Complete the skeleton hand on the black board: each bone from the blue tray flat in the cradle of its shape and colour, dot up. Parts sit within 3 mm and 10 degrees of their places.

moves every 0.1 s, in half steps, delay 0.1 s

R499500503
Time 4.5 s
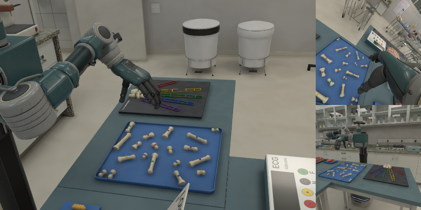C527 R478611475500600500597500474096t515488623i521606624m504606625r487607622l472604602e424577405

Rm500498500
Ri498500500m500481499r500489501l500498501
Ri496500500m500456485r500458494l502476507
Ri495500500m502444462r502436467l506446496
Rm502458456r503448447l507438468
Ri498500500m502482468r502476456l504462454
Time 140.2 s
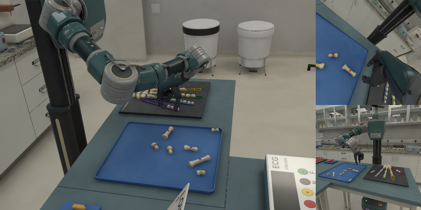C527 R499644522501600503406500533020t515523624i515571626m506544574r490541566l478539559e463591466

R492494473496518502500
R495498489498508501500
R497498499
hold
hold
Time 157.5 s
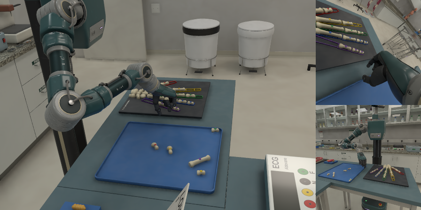C527 R495655534499600501587500550016t515525624i515569626m507543574r490540566l478539559e425607457

R508500384498534501500
R510502383499534498500
R508504384499534498500
R508508388498532501500
R508512397498530501500
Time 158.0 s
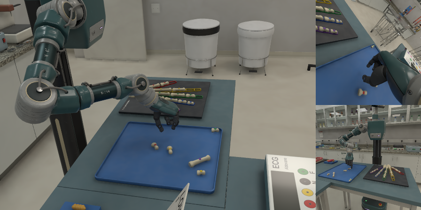C527 R497656503500600500598500522016t515525624i515568626m506543574r490540566l479539560e411592447

R508514422500524500500
R504516447500516500500
R500518476
R499518494
hold
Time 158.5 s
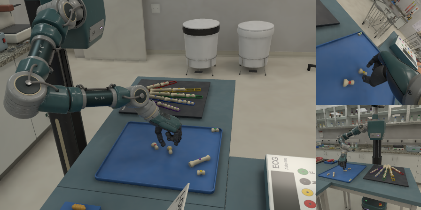C527 R499660487499600501600501507016t515525624i515568626m506543574r490540566l479539560e407587444

R497504503499502498500
hold
hold
R501510502498498501500t501503500i500497500
R501524502t500505500i500495500
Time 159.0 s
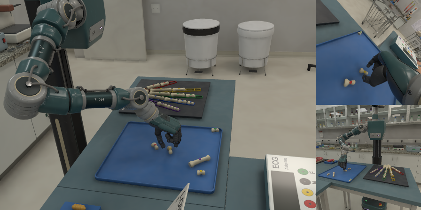C527 R498661487500600500600500506016t515525624i515568626m506543574r490540566l479539560e406587445

R500524504i500495500
R497516503t500504500i500494500
Rt500504500i500494500
Rt500504500i500494500
R498502501500500500500t500504500i501493500
